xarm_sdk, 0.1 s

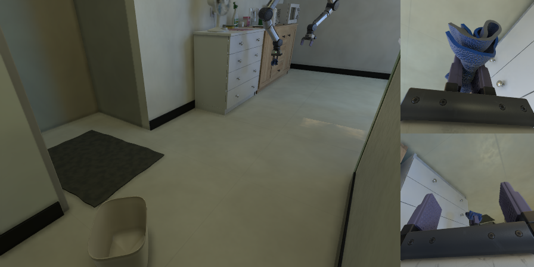R 99 -239 649, -1 29 -96, -100 -1 1, 94. L 123 220 523, -1 0 -100, 79 62 0, 17. Base. Camera -1436 2234 966, 73 -50 -47, -57 -82 -1
right.set_servo_cartesian([99.4, -238.9, 648.9, 179.7, 16.7, -89.8])
right.set_gripper_position(850)
left.set_servo_cartesian([123.0, 219.5, 523.3, -179.8, -0.3, 128.3])
left.set_gripper_position(151)
base.move(0.0, 0.0, 0.0)

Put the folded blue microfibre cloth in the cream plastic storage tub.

right.set_servo_cartesian([99.0, -238.1, 648.7, 179.7, 16.7, -89.8])
left.set_servo_cartesian([122.2, 220.4, 523.4, -179.8, -0.3, 127.9])
left.set_gripper_position(83)
base.move(-14.4, 39.2, 0.9)
